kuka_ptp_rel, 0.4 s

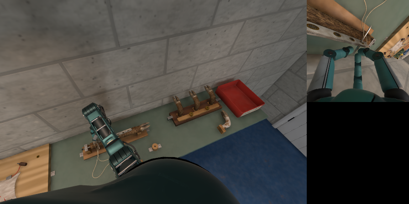R joints -56 28 72 -8 -101 -77, 297 428 104, -34 41 -85, -57 63 53, 10, tips 0 -22 152, 8 4 153, -8 4 153. Torso joints 794. Base. Head 17 54. Camera 100 22 860, 56 17 -81, 30 -96 0

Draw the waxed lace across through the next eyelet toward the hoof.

PTP_REL {A1 -0.05, A2 -0.03, A3 -0.86, A4 -0.05, A5 0.91, A6 0.06}
GRIP(8.6)
